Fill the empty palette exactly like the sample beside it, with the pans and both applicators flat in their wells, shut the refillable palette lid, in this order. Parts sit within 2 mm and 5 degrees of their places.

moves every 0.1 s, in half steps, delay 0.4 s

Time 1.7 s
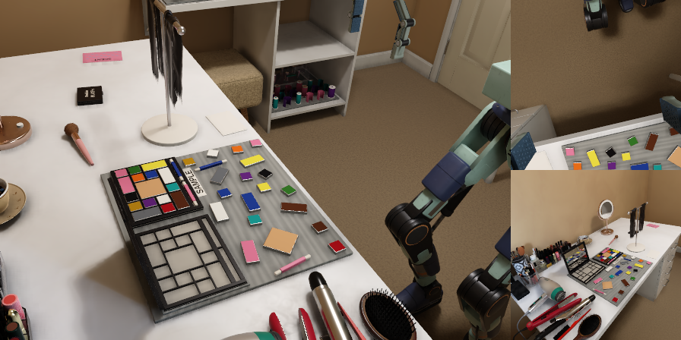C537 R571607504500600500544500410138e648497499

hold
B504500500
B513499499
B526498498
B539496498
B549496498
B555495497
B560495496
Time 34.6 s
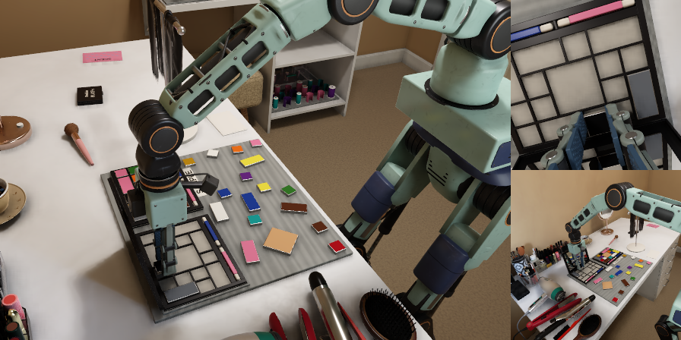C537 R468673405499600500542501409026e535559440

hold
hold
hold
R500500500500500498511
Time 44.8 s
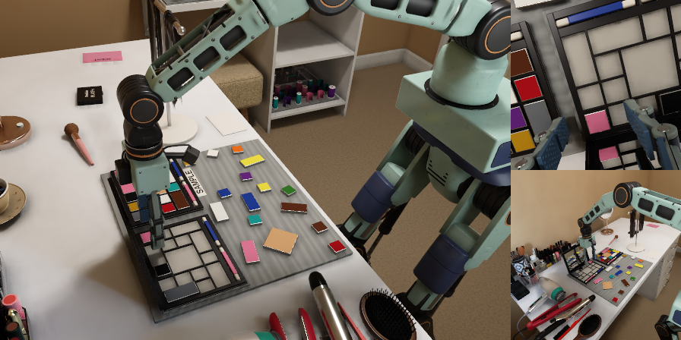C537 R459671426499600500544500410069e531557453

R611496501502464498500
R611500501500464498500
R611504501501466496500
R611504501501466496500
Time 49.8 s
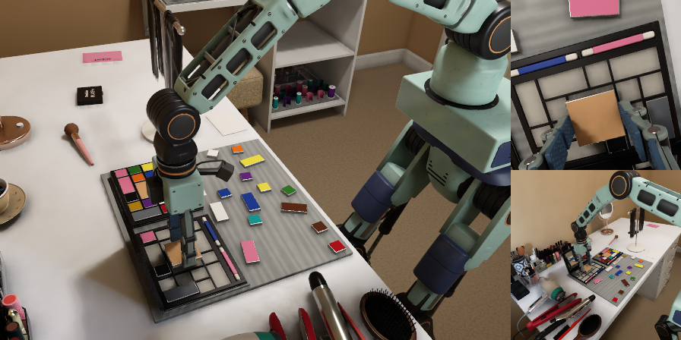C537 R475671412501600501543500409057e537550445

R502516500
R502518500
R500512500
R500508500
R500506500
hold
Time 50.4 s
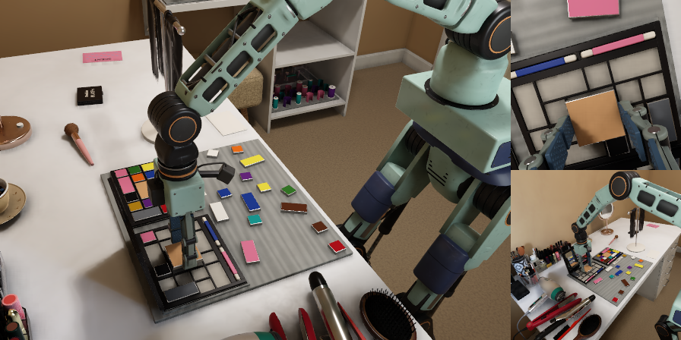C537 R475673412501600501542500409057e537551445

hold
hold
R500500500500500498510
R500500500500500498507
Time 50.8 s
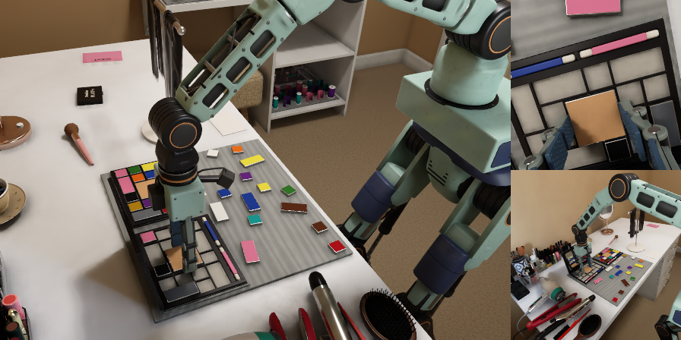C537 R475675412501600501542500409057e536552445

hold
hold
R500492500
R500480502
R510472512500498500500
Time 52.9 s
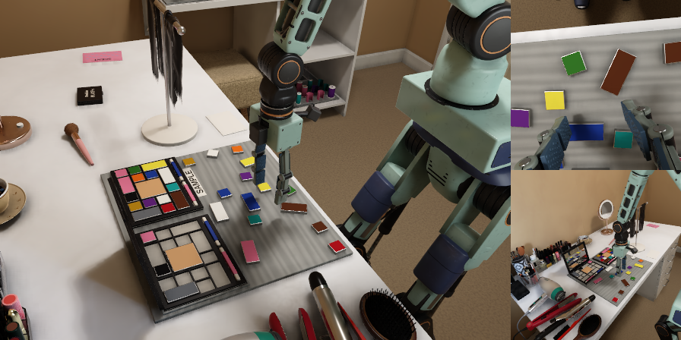C537 R521667459500600500559500420064e554516471

hold
hold
hold
R500514500500500500473
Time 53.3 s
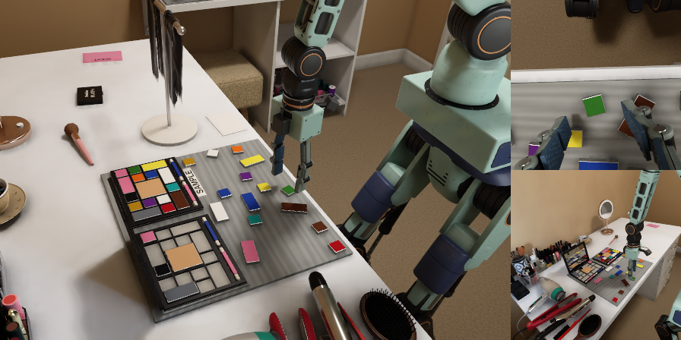C537 R529669466500600500563500422064e554516474

R500526498
R500528498
R500520500
R500514500502500500500
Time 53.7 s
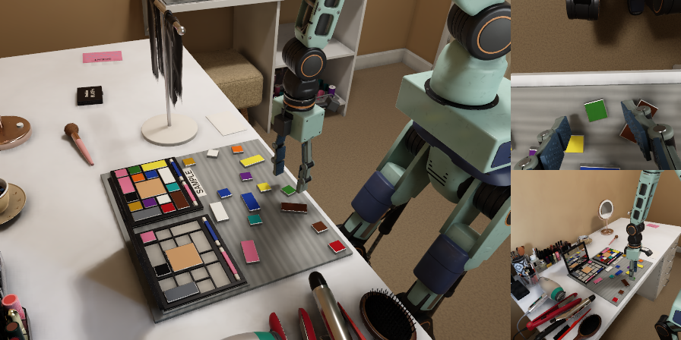C537 R529670466500600500563500422064e553517473

R500508500
R500504500
hold
hold
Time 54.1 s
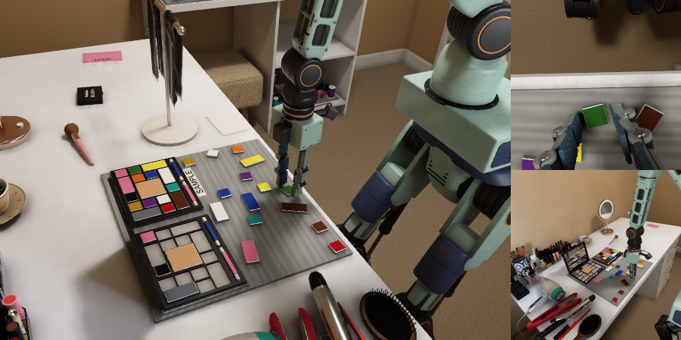C537 R529675466501600501563500422037e550520471

hold
R500500500500500500486
hold
hold
hold
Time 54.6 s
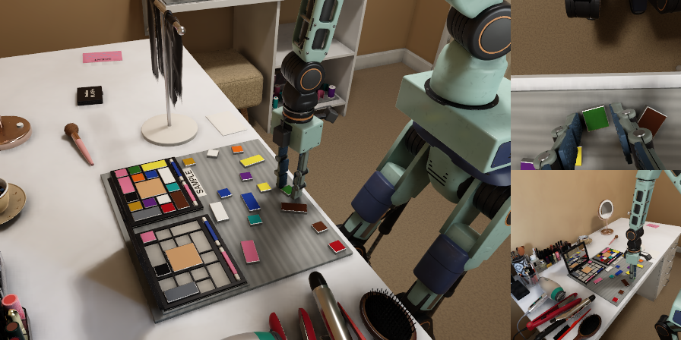C537 R529676466500600501563501422037e549521471

hold
hold
R500492500500500500496
R500480500
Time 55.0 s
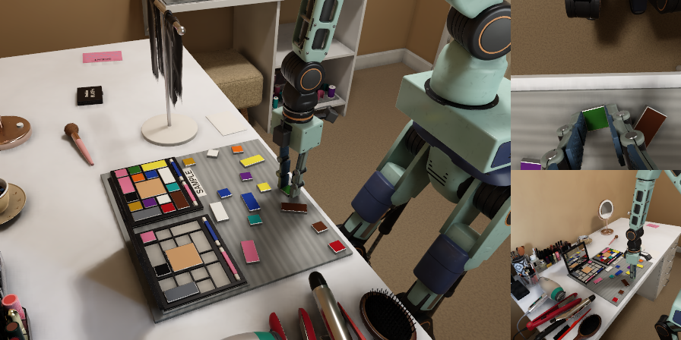C537 R529676466500600501563501422026e549521471

R489470492
R471466483500504500500
R445470468500506500500
R421478454498508498500
R408490445500510498500
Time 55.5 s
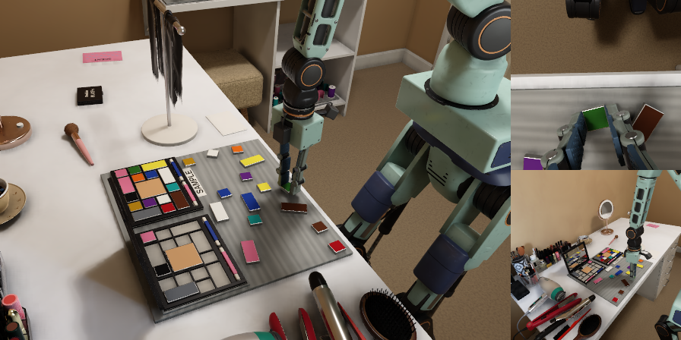C537 R528672466500600501563501422026e552518471

R404498443500510500500
R404500443500510502500
R406500445500510502500
R404500445500508502500
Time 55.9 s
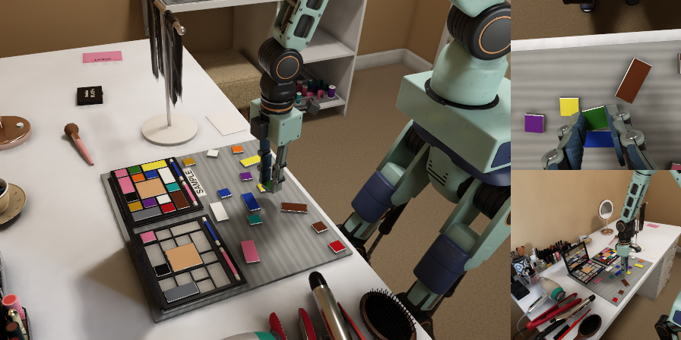C537 R512667457502600501558500418026e550520469

R402502442500508502500
R402502442497510504500
R402502444497510504500
R413504450500510502500
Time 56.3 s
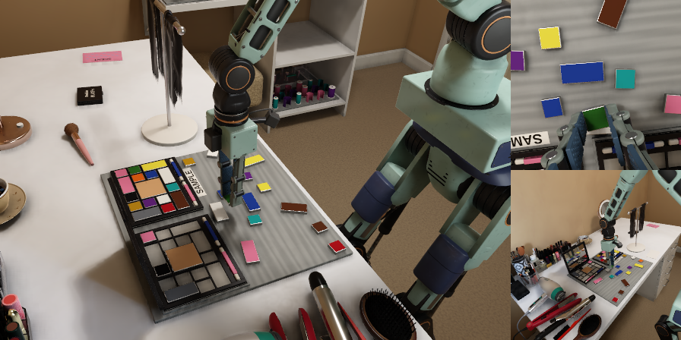C537 R491667444502600502552500415026e543530463

R430506459500508502500
R450510471499506504500
R471512483499504504500
R487512494
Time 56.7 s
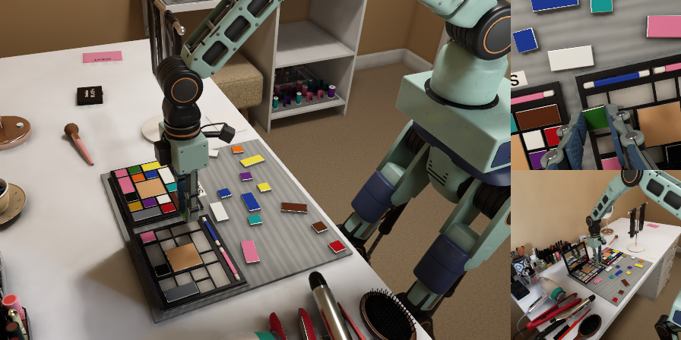C537 R471668432503600501545500411026e535546456

hold
hold
hold
hold
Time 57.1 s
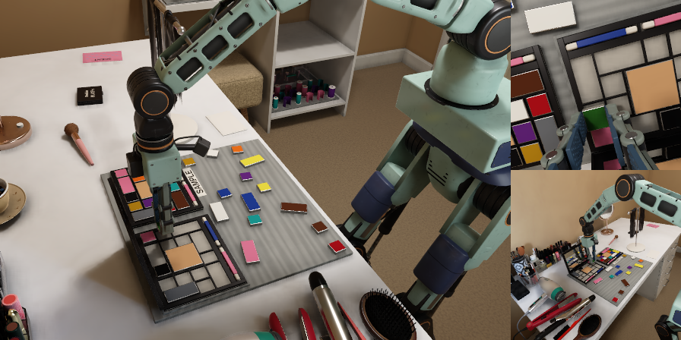C537 R463671428501600501543500410026e532554453

R500508500
R500516500
R500518500
R498512500
R500508500
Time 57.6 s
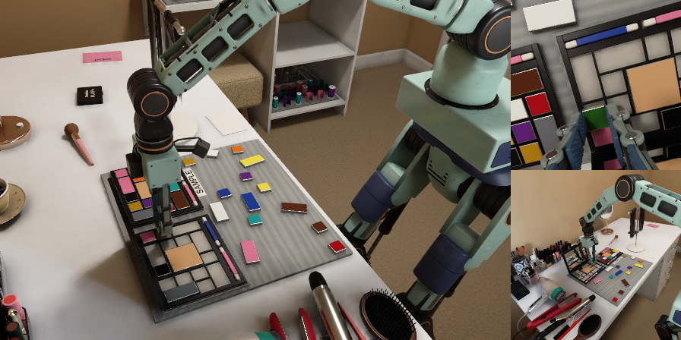C537 R463671428501600501543500410026e532554454

R500506500
hold
hold
hold
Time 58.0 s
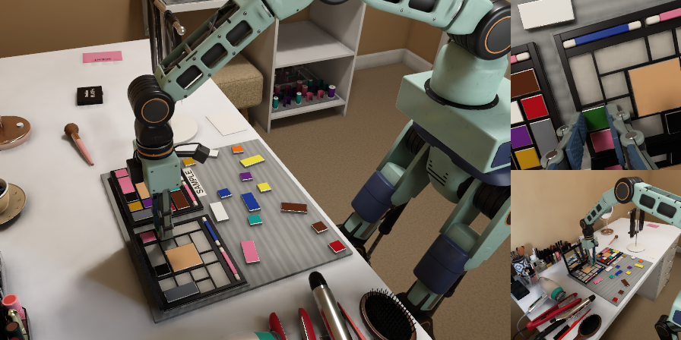C537 R463674428501600501543500410026e531556453

R500500500500502498511
hold
R500502500500500500500
hold
hold
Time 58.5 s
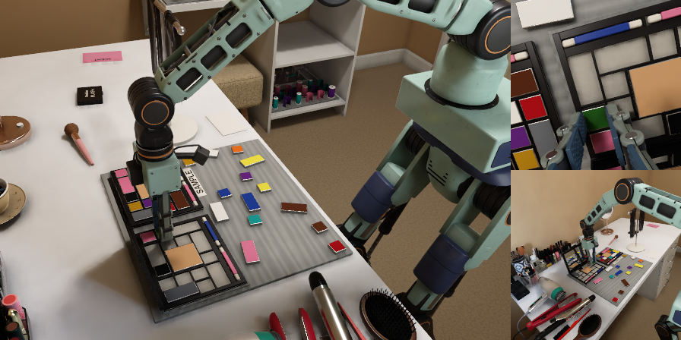C537 R463674428501600501542500409026e531557453

hold
hold
hold
R502492500
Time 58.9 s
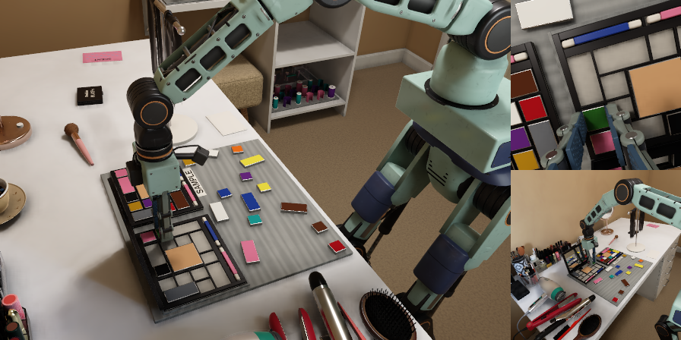C537 R463675428501600501542500409033e531557453

R502480500
R516470499
R543470497
R576476497500498500500
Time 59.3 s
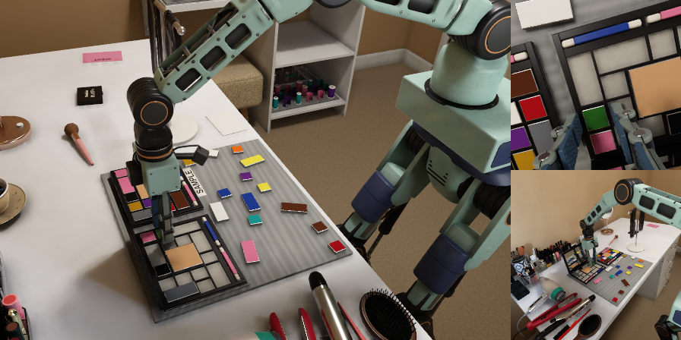C537 R463674428501600501542500409037e531556453

R605484494500496500500
R623492493
R627498494500498498500
R629502496500498498500
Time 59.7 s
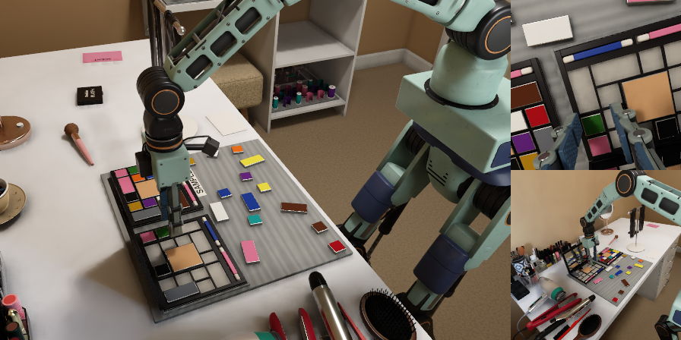C537 R472668428501600501543500410037e536545453

R629502496500498498500
R627502494500496498500
R627500494
R627502494
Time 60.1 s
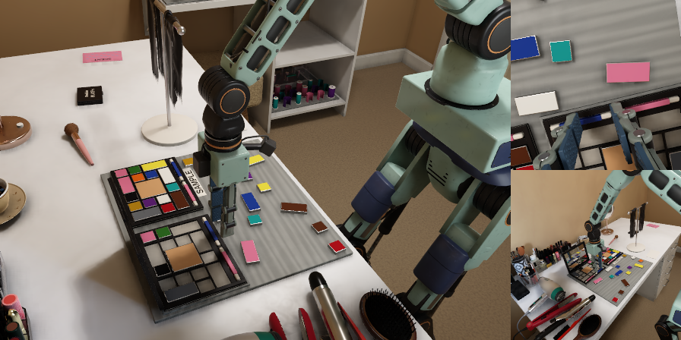C537 R500667426500600500544500410037e548528451

R625502493500498498500
R615504494500496498500
R592504496
R563506499
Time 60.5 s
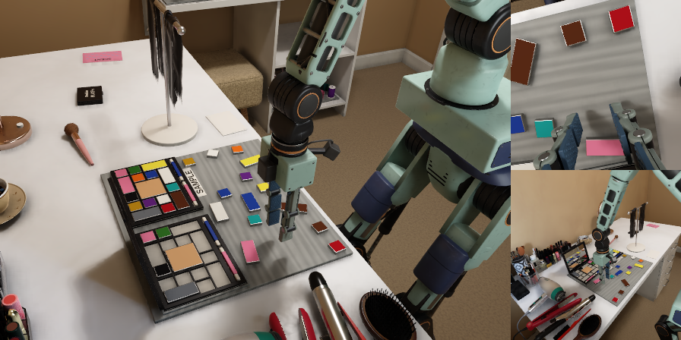C537 R528667425500600500546501411037e560519447

R537510498501498496500
R518510499
hold
R502500500
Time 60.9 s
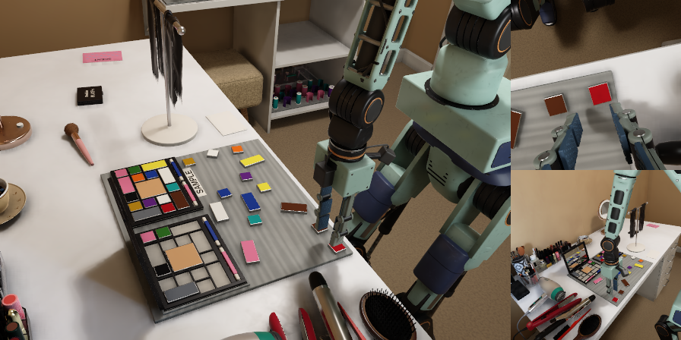C537 R548668424500600501547501412037e569515441

hold
hold
R500514500
R500528500500500502500
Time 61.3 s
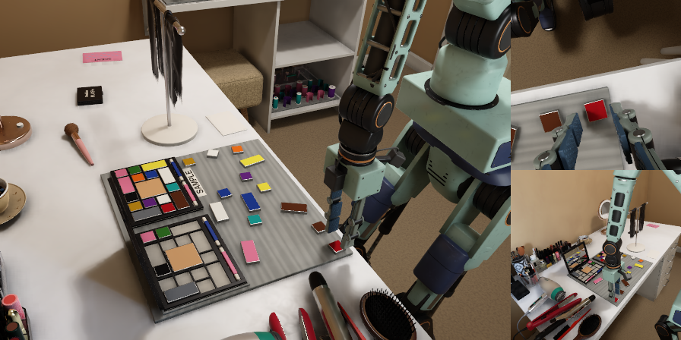C537 R551669424501600501548500412037e568515441

R498528500
R500520500
R500512498
R500508500
R500504500
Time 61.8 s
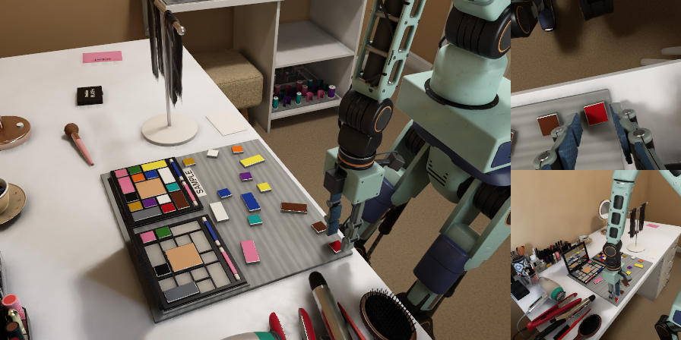C537 R551673424501600501548500412037e566519438

hold
hold
hold
hold
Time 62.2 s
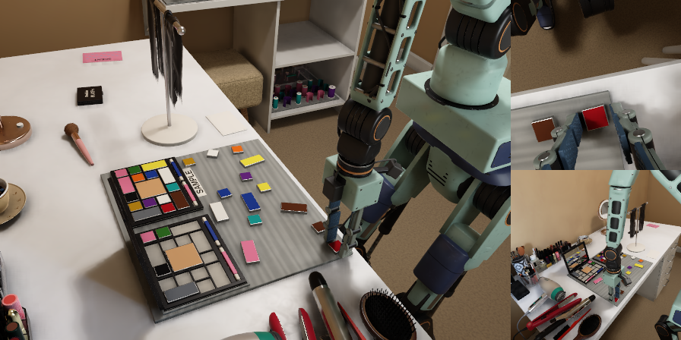C537 R551676424500600501548500412037e565520437

R500500500500500500486
hold
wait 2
R500492500
R498480500500500500496
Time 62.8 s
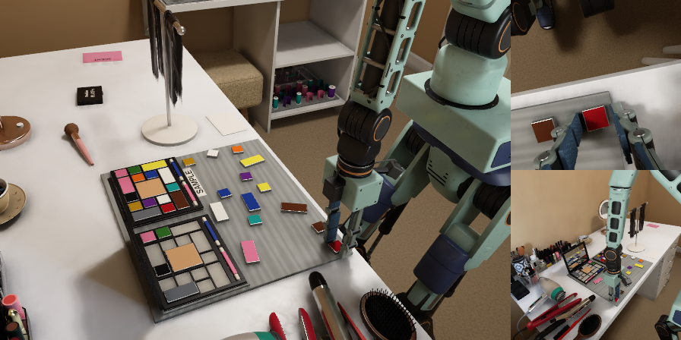C537 R551676424500600501548500412033e565520437

R487470494
R466466486
R436470473500502500500
R407480462500504498500
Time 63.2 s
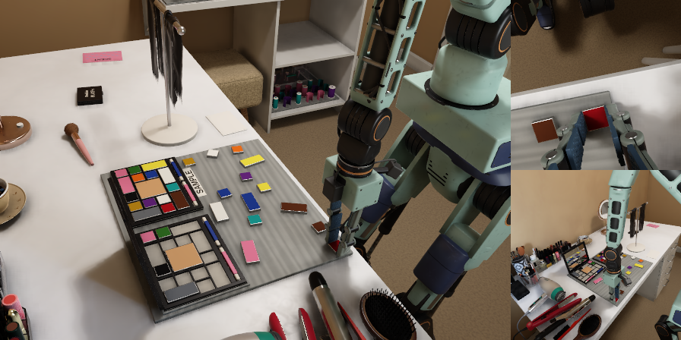C537 R551674424500600501548500412026e566518438

R392492455500504500500
R389498452
R389500452500502502500e452546496
R389502452500504502500
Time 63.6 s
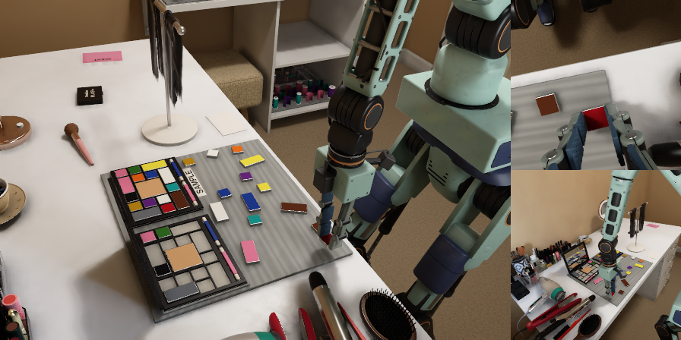C537 R540668419500600501547500412026e564518441

R389502452498504502500
R391502451498504502500
R400504456
R417506465
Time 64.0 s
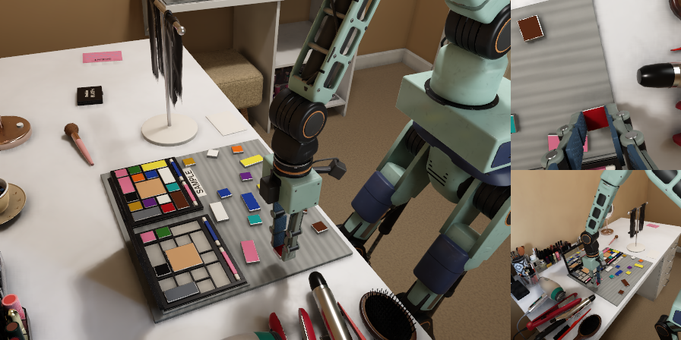C537 R516667409501600501545501411026e554528440

R443510476499502504500
R468512486
R485512493
hold
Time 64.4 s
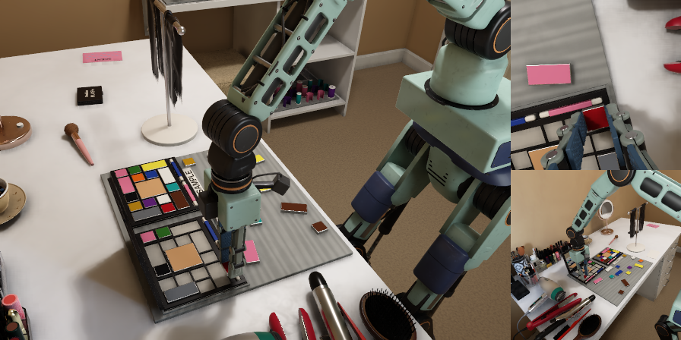C537 R493668399502600501543500410026e545542437

hold
hold
hold
R500508498
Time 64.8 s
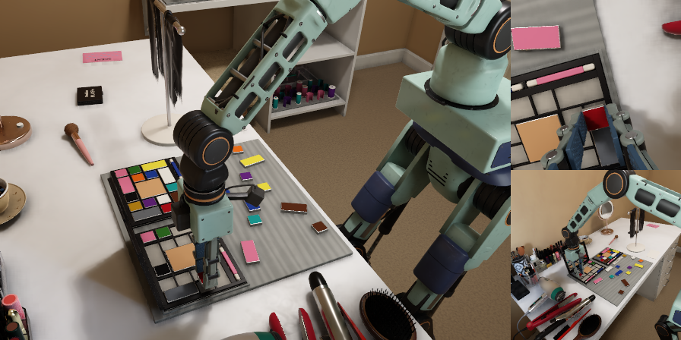C537 R487671397500600501542501409026e543547436

R500516498
R500518500498500500500
R500512500
R502508500
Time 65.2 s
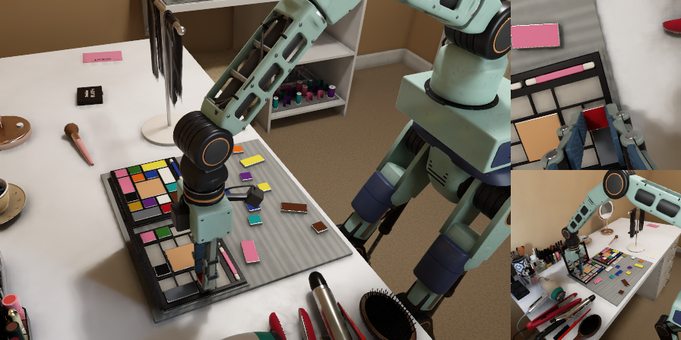C537 R487671397500600501542501409026e543547436

R500506500
R500504500
hold
hold
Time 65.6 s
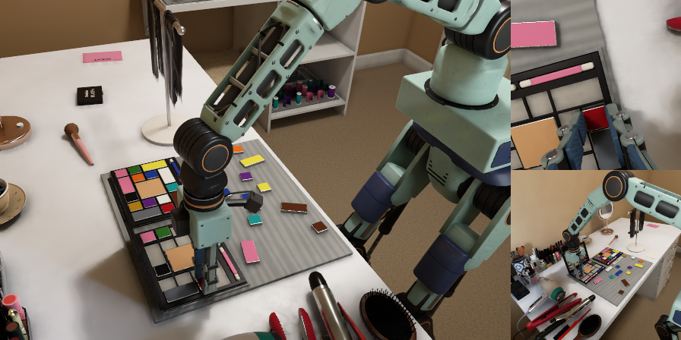C537 R487674396500600500542500409026e542549436

R500500500500500500511
hold
hold
hold
R500498500
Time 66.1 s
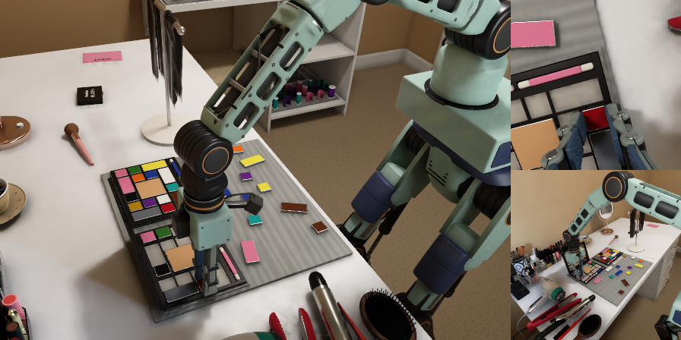C537 R487675396500600500542500409026e542549436

R500486500
R503474507
R507470530
R510472557500498500500
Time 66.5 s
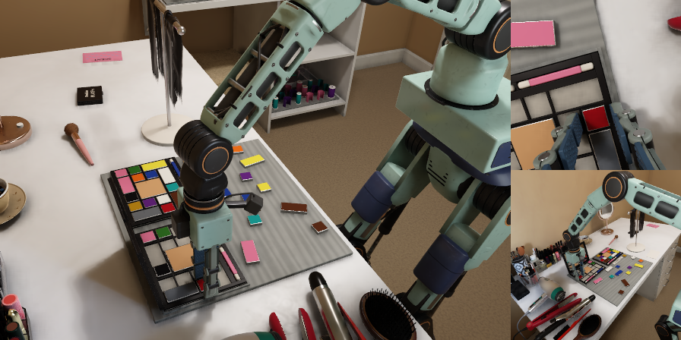C537 R487675396500600500542500409037e542549436

R517480588
R523488612500496498500
R526496620500496498500
R526500620502496500500
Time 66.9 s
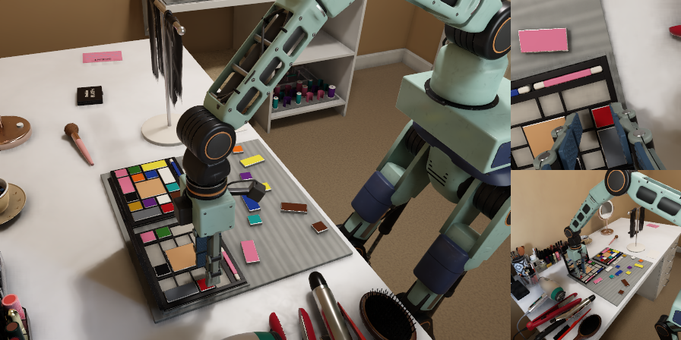C537 R488669403500600500543500410037e544542440

R526500620502496500500
R526500620502496498500
R526500620500496498500
R526500620500496498500
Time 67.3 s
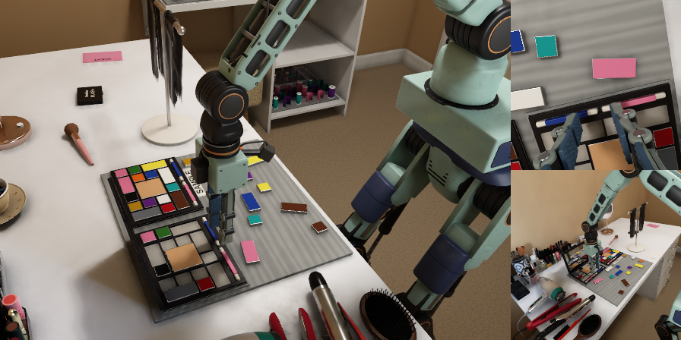C537 R494667428500600500545500411037e545531453

R526500620502496498500
R526502618
R526502620502496500500
R526502618
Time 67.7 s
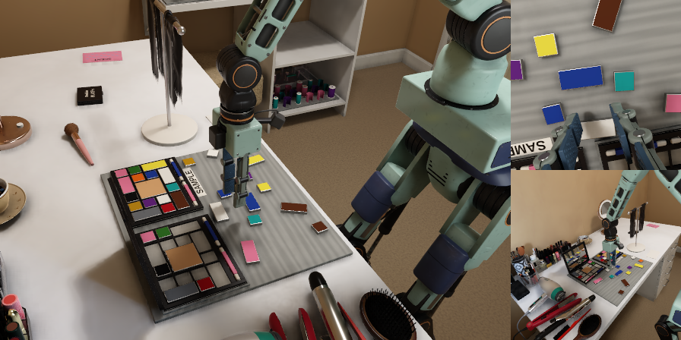C537 R500667455500600500548500412037e546524469

R520502597500496498500
R515506576
R510510548
R506510525502500500500
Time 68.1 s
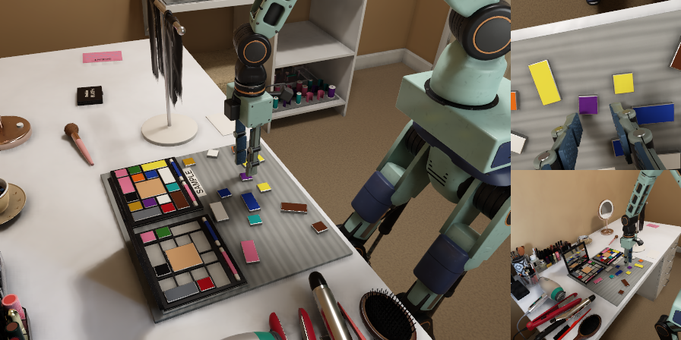C537 R506668481500600500551500414037e549521485

R502506511
hold
hold
hold
